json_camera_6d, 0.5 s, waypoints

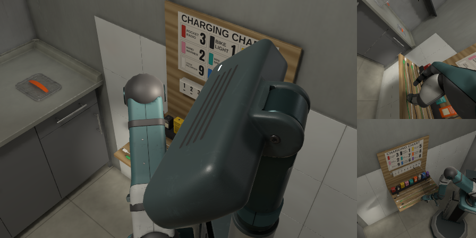R -103 220 1312, 11 52 85, -28 -80 52, 13, tips 15 27 124, 16 67 126, 6 43 74. Base. Camera 1989, 0 -74 -67
{"arm": {"position": [-0.103, 0.220, 1.312], "rotation": [-0.953, 0.298, -0.056, -0.282, -0.803, 0.524], "gripper": 0.013, "thumb": [0.015, 0.027, 0.124], "index": [0.016, 0.067, 0.126], "middle": [0.006, 0.043, 0.074]}, "base": [0.000, 0.000, 0.000]}

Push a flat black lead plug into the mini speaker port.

{"arm": {"position": [-0.103, 0.219, 1.314], "rotation": [-0.953, 0.298, -0.055, -0.282, -0.803, 0.525], "gripper": 0.015, "thumb": [0.014, 0.026, 0.124], "index": [0.016, 0.069, 0.125], "middle": [0.006, 0.043, 0.074]}, "base": [-0.060, -0.004, 0.121]}
